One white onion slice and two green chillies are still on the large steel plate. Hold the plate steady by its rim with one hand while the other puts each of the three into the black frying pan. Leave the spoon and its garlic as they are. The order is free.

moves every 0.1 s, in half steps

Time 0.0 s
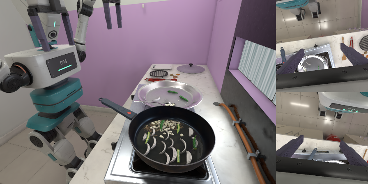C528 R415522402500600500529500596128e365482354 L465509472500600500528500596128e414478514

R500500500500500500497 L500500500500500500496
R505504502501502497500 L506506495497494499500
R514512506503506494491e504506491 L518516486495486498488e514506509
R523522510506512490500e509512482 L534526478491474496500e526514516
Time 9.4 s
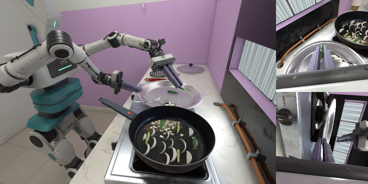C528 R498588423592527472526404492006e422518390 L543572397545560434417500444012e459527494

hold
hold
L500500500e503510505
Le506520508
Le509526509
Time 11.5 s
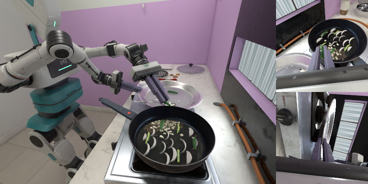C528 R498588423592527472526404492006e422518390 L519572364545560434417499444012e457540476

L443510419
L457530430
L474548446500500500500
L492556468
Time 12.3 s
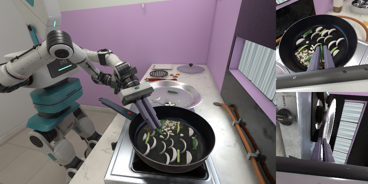C528 R498588423592527472526404492006e422518390 L510588346544560434417500444012e447548458

hold
L500498500
hold
hold
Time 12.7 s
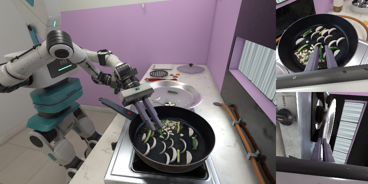C528 R498588423592527472526404492006e422518390 L510589345544560434417500444021e447548458

hold
hold
hold
hold
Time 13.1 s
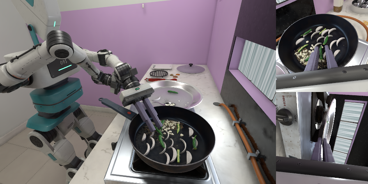C528 R498588423592527472526404492006e422518390 L510589346544560434417500444021e447548458

hold
hold
hold
hold
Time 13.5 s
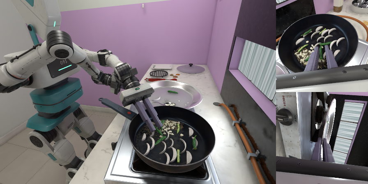C528 R498588423592527472526404492006e422518390 L510589346544560434417500444021e447548458

hold
hold
hold
hold
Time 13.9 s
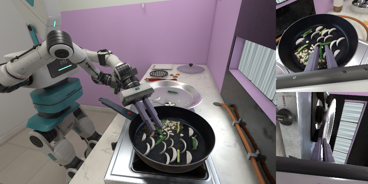C528 R498588423592527472526404492006e422518390 L510589346544560434417500444021e447548458

hold
hold
hold
hold
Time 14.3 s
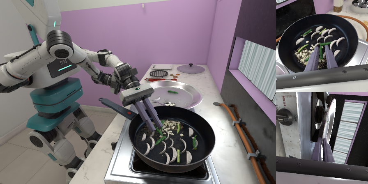C528 R498588423592527472526404492006e422518390 L510589346544560434417500444021e447548458

hold
hold
hold
hold
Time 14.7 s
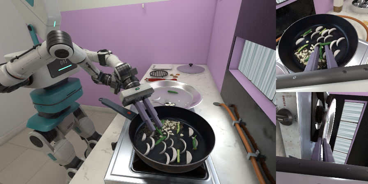C528 R498588423592527472526404492006e422518390 L510589346544560434417500444021e447548458

hold
hold
hold
hold
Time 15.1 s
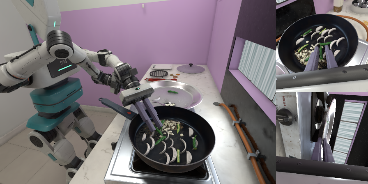C528 R498588423592527472526404492006e422518390 L510589346544560434417500444021e447548458

hold
hold
hold
hold
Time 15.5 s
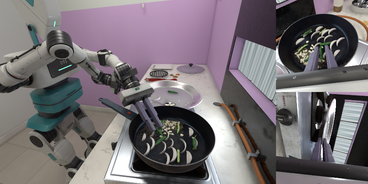C528 R498588423592527472526404492006e422518390 L510589346544560434417500444021e447548458

hold
hold
hold
hold
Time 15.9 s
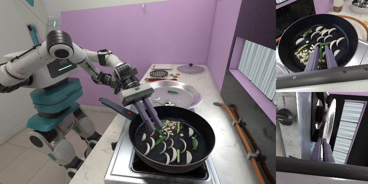C528 R498588423592527472526404492006e422518390 L510589346544560434417500444021e447548458

hold
hold
hold
hold
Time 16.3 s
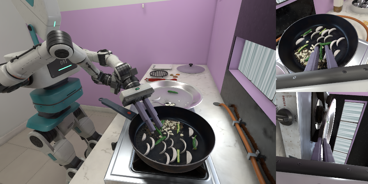C528 R498588423592527472526404492006e422518390 L510589346544560434417500444021e447548458

hold
hold
hold
hold
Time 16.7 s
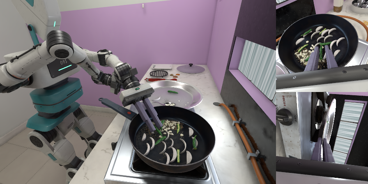C528 R498588423592527472526404492006e422518390 L510589346544560434417500444021e447548458

hold
hold
hold
hold
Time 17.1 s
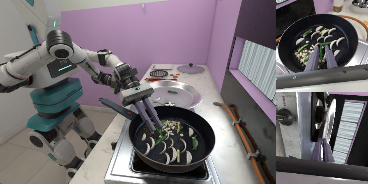C528 R498588423592527472526404492006e422518390 L510589346544560434417500444021e447548458

hold
hold
hold
hold
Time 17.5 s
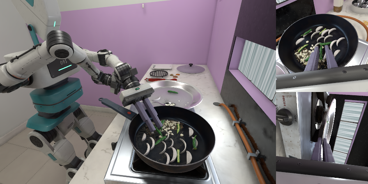C528 R498588423592527472526404492006e422518390 L510589346544560434417500444021e447548458

hold
hold
hold
hold
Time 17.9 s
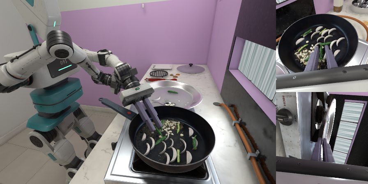C528 R498588423592527472526404492006e422518390 L510589346544560434417500444021e447548458

hold
hold
hold
hold
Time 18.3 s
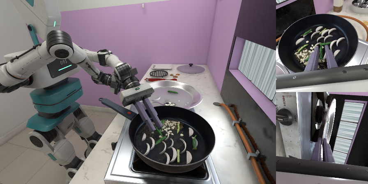C528 R498588423592527472526404492006e422518390 L510589346544560434417500444021e447548458

hold
hold
hold
hold
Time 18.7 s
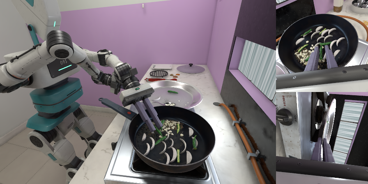C528 R498588423592527472526404492006e422518390 L510589346544560434417500444021e447548458

hold
hold
hold
hold
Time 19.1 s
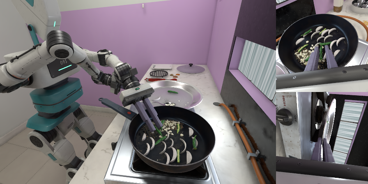C528 R498588423592527472526404492006e422518390 L510589346544560434417500444021e447548458

hold
hold
hold
hold
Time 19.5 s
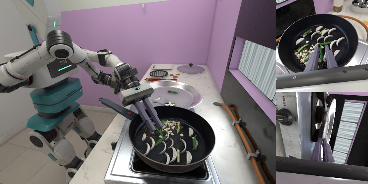C528 R498588423592527472526404492006e422518390 L510589346544560434417500444021e447548458

hold
hold
hold
hold
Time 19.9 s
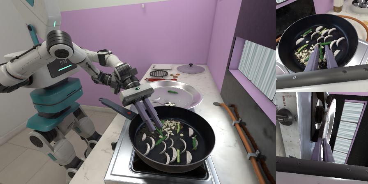C528 R498588423592527472526404492006e422518390 L510589346544560434417500444021e447548458

hold
hold
hold
hold
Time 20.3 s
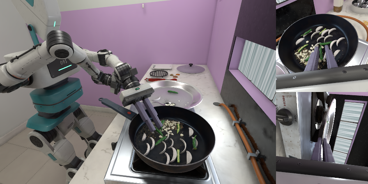C528 R498588423592527472526404492006e422518390 L510589346544560434417500444021e447548458

hold
hold
hold
hold
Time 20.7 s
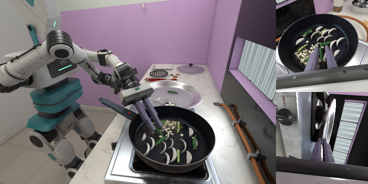C528 R498588423592527472526404492006e422518390 L510589346544560434417500444021e447548458

hold
hold
hold
hold
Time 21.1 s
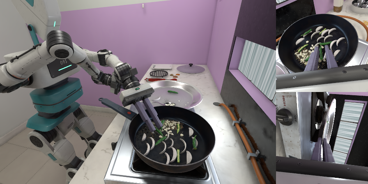C528 R498588423592527472526404492006e422518390 L510589346544560434417500444021e447548458

hold
hold
hold
hold
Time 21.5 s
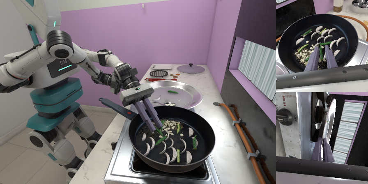C528 R498588423592527472526404492006e422518390 L510589346544560434417500444021e447548458

hold
hold
hold
hold
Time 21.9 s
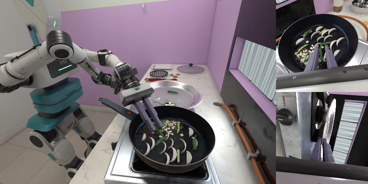C528 R498588423592527472526404492006e422518390 L510589346544560434417500444021e447548458

hold
hold
hold
hold
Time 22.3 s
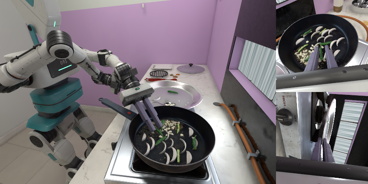C528 R498588423592527472526404492006e422518390 L510589346544560434417500444021e447548458

hold
hold
hold
hold
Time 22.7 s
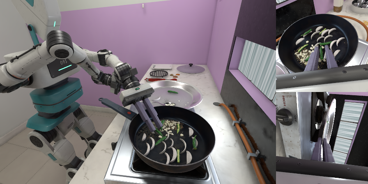C528 R498588423592527472526404492006e422518390 L510589346544560434417500444021e447548458

hold
hold
hold
hold
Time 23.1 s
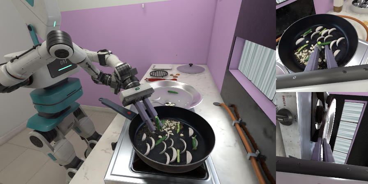C528 R498588423592527472526404492006e422518390 L510589346544560434417500444021e447548458

hold
hold
L497482504
L497462508
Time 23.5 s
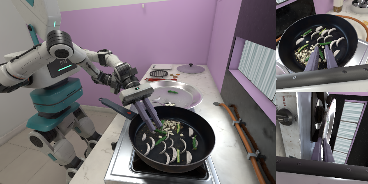C528 R498588423592527472526404492006e422518390 L510587346544560434417500444021e448547459

L497442515
L499434523
L509442547501496502500
L522458572504490503500
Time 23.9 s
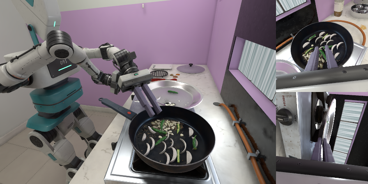C528 R498588423592527472526404492006e422518390 L510574352545560434418500443021e452540466

L533482589504484503500
L536504596502482504500
L537514598502484504500
L539512597505484504500
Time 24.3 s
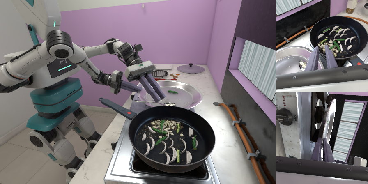C528 R498588423592527472526404492006e422518390 L517573370551562441425499434021e459536483

L539512597505482504500
L539510597504482503500
L539512597505482504500e505488563
L537512598505482504503e504490559
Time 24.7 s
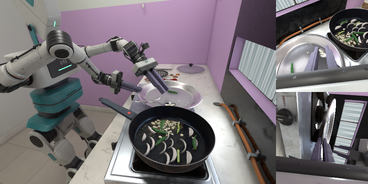C528 R498588423592527472526404492006e422518390 L526575392557565449434499425021e462534498

L537512598505482504500
L537512598505482504500
L536510592504484503500
L533510586504484503500
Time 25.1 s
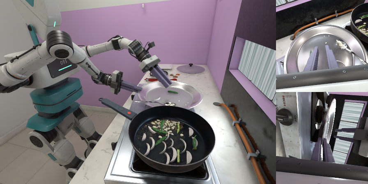C528 R498588423592527472526404492006e422518390 L534578413561568459445500417024e462535511

L525508566502486504500
L516506544501492502500
L508502520
L504500507502498499500
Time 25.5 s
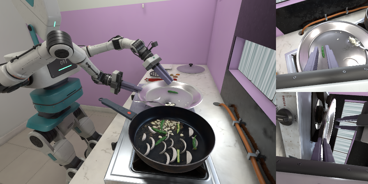C528 R498588423592527472526404492006e422518390 L539580426563569465452500413024e461535516

hold
hold
hold
hold
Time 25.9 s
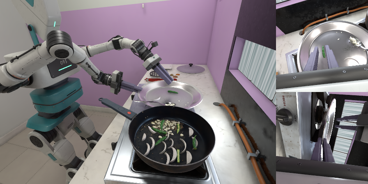C528 R498588423592527472526404492006e422518390 L539579427564569466452501412024e461535516

hold
hold
hold
hold
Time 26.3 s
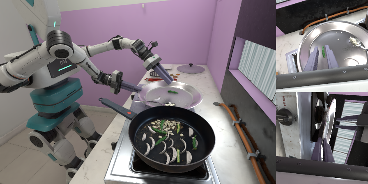C528 R498588423592527472526404492006e422518390 L539579427564569466452501412024e461535516

hold
hold
hold
hold
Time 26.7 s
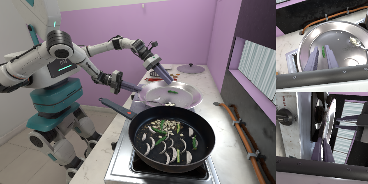C528 R498588423592527472526404492006e422518390 L539579427564569466452501412024e461535516

hold
hold
hold
hold
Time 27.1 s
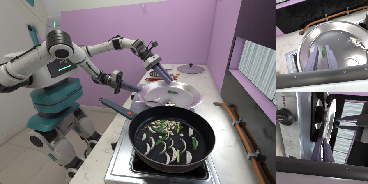C528 R498588423592527472526404492006e422518390 L539579427564569466452501412024e461535516

hold
hold
hold
hold
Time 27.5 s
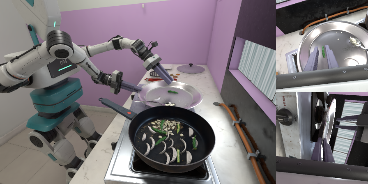C528 R498588423592527472526404492006e422518390 L539579427564569466452501412024e461535516

hold
hold
hold
hold
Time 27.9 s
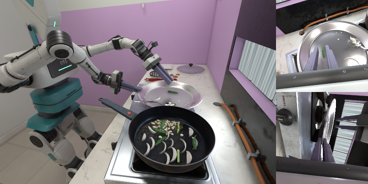C528 R498588423592527472526404492006e422518390 L539579427564569466452501412024e461535516

hold
hold
hold
hold
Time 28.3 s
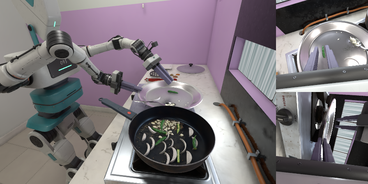C528 R498588423592527472526404492006e422518390 L539579427564569466452501412024e461535516

hold
hold
hold
hold
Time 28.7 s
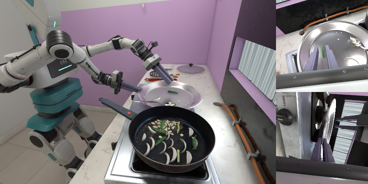C528 R498588423592527472526404492006e422518390 L539579427564569466452501412024e461535516

hold
hold
hold
hold
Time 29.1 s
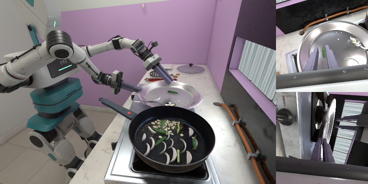C528 R498588423592527472526404492006e422518390 L539579427564569466452501412024e461535516

hold
hold
hold
hold
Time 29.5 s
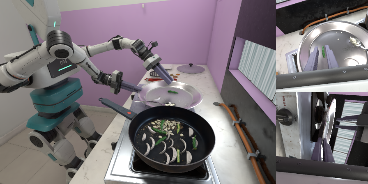C528 R498588423592527472526404492006e422518390 L539579427564569466452501412024e461535516

hold
hold
hold
hold
